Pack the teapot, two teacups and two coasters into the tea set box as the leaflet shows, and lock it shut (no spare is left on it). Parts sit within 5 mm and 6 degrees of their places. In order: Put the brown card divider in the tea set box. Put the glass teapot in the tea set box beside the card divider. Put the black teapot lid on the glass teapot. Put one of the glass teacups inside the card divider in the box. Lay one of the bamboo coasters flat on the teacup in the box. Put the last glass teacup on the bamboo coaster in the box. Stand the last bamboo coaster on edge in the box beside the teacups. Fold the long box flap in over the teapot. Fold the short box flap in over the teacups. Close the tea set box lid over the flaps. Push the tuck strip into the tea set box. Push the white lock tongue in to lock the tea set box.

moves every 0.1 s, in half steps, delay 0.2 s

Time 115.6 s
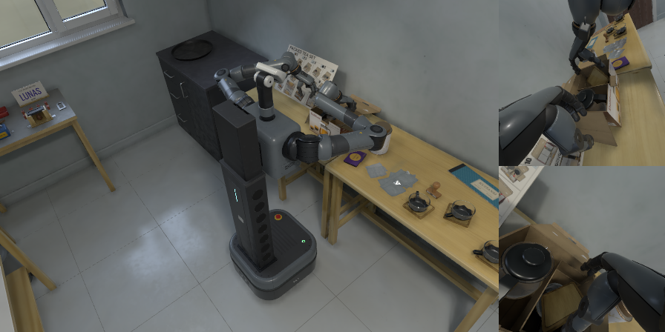C544 R593785634506600494587497549096t517487622i529605624m506606625r487540567e603750540 L548775672500600500405500530036t516480624i526427625m506427625r487460566e438742677

R497500497498484501500t500517502i499485501m500489500
R496500495496478501500t500514500i499488500m500488500
R495500493496474501500t500510500i499490500m500488500
R495500493496472501500t500509500i499490500m500488500
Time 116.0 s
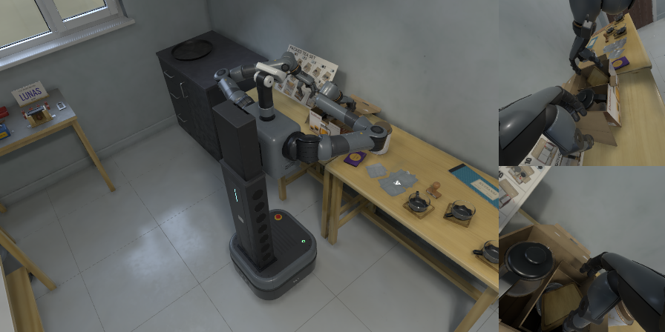C544 R593785634507600494585497553089t517495624i528599625m506603625r487540567e604750539 L548775672500600500405500530036t516480624i526427625m506427625r487460566e438742677

R493500494496470501500t500507500i500495500m500488500
R493500494496468501500i500496500m500495500
R495502493496470501500i500498500m500495500
R495502493497470503500t500502500m500499500
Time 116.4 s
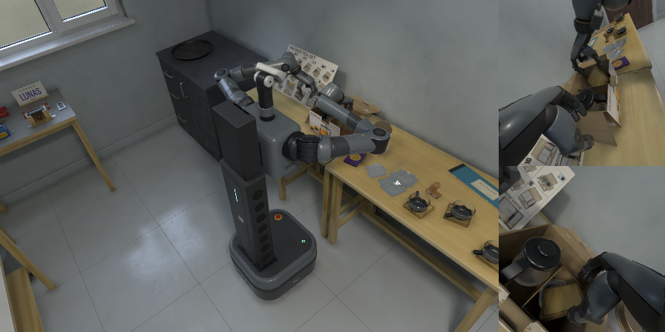C544 R592785632507599492571500571058t517511624i527583625m506586625r487540567e605750534 L548775672500600500405500530036t516480624i526427625m506427625r487460566e438742677

R495500493497470503500t500501500m500498500
R495500493498470501500t500503500i500498500m500498500e502490478
R495502493496470501500t500499500i500499500m500499500
R493500494496470501500t500499500
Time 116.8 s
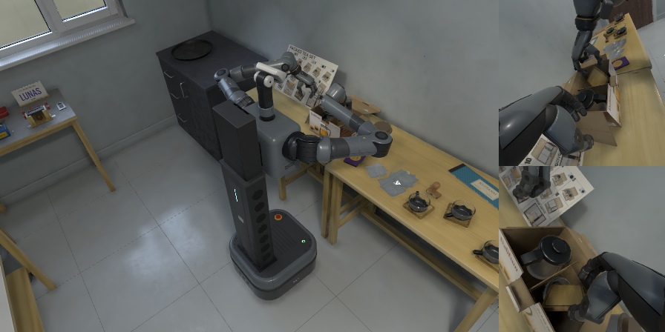C544 R591786631507599492552503585052t517513624i527582625m506582625r487540567e605750529 L548775672500600500405500530036t516480624i526427625m506427625r487460566e438742677

R496500495496470501500
R496500495496470501500
R495502493497472503500
R495502493497476503500
